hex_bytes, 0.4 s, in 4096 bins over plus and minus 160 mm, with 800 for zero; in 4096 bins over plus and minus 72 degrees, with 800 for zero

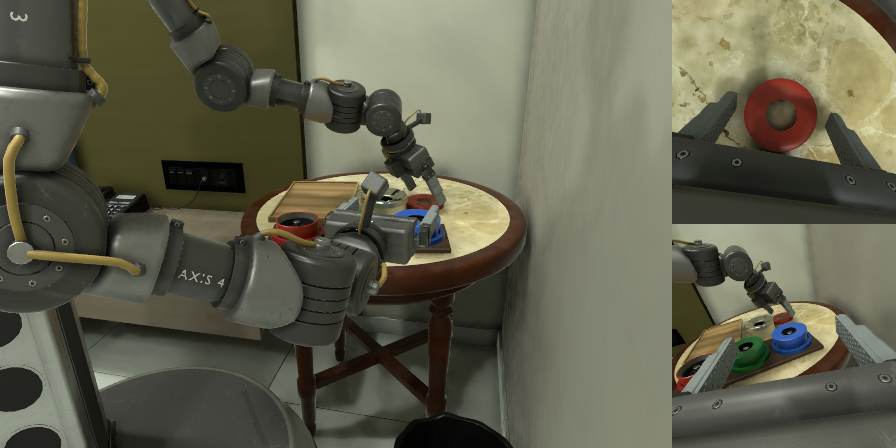R 72 262 678, 38 0 92, 92 0 -38, 110. L 180 358 1032, 45 87 21, 43 0 -90, 100. Base. Camera 532, -1 38 92, 100 4 0

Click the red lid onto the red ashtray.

8008008008008008000007AD7FA88E800800800164800800800
